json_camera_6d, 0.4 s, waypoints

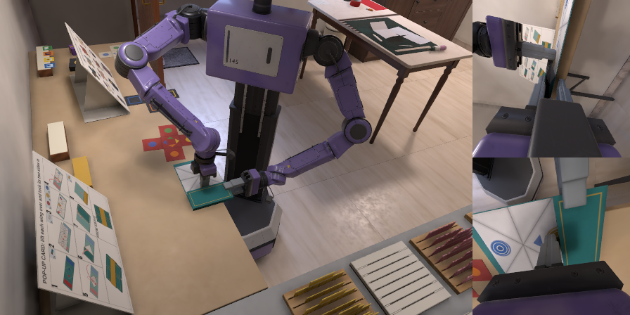R -114 96 1228, -8 74 67, 41 64 -65, 0. L -35 116 1232, -91 22 -36, -9 73 68, 26. Base. Camera 1726, 8 -73 -68
{"right": {"position": [-0.114, 0.096, 1.228], "rotation": [0.909, -0.223, 0.353, 0.409, 0.640, -0.650], "gripper": 0.000}, "left": {"position": [-0.035, 0.116, 1.232], "rotation": [-0.413, -0.645, 0.643, -0.088, 0.731, 0.677], "gripper": 0.026}, "base": [0.000, 0.000, 0.000]}

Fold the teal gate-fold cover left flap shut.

{"right": {"position": [-0.115, 0.100, 1.233], "rotation": [0.909, -0.224, 0.351, 0.409, 0.642, -0.649], "gripper": 0.000}, "left": {"position": [-0.040, 0.110, 1.240], "rotation": [-0.413, -0.643, 0.644, -0.084, 0.731, 0.677], "gripper": 0.018}, "base": [0.000, 0.000, 0.000]}
